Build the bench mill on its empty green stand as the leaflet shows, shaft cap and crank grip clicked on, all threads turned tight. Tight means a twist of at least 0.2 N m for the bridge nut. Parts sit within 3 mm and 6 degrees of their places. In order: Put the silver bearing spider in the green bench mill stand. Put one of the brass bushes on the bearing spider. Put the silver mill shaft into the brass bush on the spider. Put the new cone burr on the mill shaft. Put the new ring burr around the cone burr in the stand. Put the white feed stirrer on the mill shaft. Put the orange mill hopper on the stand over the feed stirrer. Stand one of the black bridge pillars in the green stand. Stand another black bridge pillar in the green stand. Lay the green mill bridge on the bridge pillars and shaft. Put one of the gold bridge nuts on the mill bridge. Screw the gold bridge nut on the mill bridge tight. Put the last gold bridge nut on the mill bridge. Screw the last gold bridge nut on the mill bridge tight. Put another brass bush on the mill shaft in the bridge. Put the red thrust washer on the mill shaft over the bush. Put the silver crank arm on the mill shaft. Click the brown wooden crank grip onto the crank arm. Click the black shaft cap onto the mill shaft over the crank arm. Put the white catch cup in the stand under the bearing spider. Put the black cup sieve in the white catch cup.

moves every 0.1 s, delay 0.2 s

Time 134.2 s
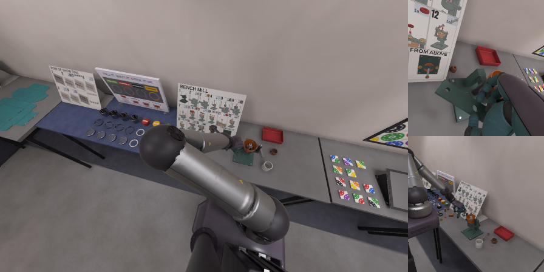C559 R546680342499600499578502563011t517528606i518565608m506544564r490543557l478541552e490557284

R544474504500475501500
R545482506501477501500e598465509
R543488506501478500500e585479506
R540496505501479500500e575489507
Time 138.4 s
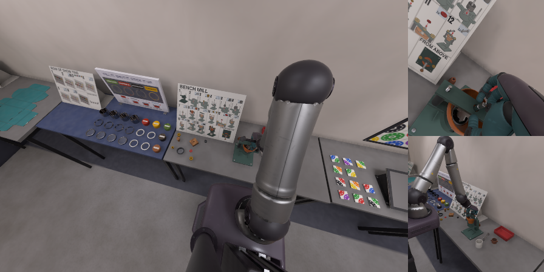C559 R573683345497600499526501597013t517527607i518566608m506544564r490543557l478541552e551547306

Rm500499505r500498504l500499502
R501500498m500500506r500499504l500498505
R501496498m500500506r500499503
R501488498m500500505r500500502l500500503
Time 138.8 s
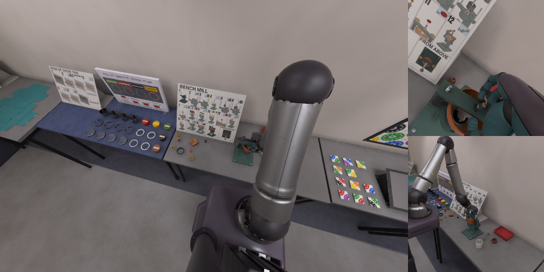C559 R573683345497600499526501597019t517523607i517571608m506544566r490542558l478541552e551547306

R500476499r500500502l501500502
R500463499m500500502r500500502
R501458499r500500502l501500502
R501460498r500500502
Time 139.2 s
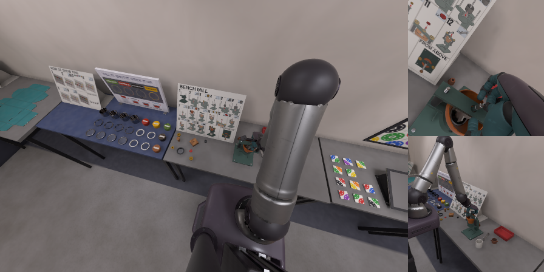C559 R573680345497600499526501597020t516523607i517571608m506543573r490541562l478539557e551544303

R501470498r500500502
R501482499
Rr500499501
Rr500499501
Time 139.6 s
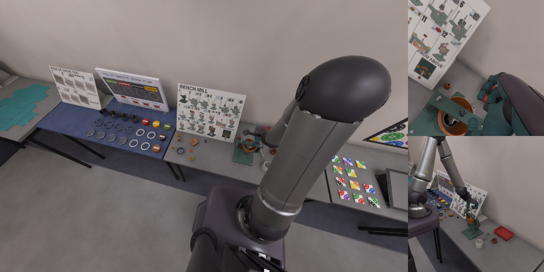C559 R574668345497600500526501597020t516523607i517571608m506543574r490541565l479539559e553535288

hold
hold
Rt500500501i500501502m500500501
Rt501495508i500508510m499501512
Rt502483516i501521516m498510532
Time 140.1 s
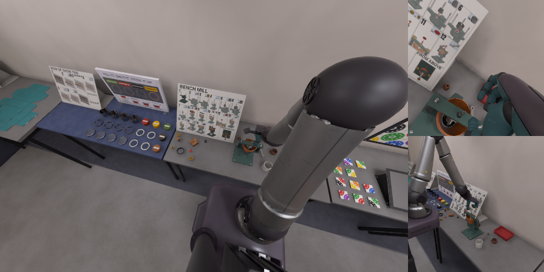C559 R574666345497600499526501597020t517523607i517571609m506543574r490540566l479539559e553534286

Rt499473515i505529513m499538546
Rt500472507m501559536
Rt499482500i506509500m502544517
Rt498492499i503504499m501525502
